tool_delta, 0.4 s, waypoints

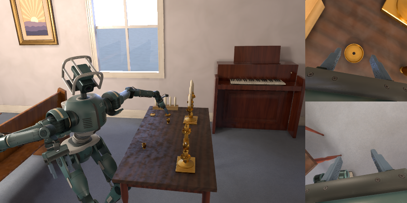R -454 701 971, 31 91 -27, -64 -1 -77, 73. L 110 885 2140, 50 87 4, 9 0 -100, 73. Base. Camera 930, -1 34 94, 100 3 0

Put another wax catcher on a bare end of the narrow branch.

L500499502500500499500 B500500500
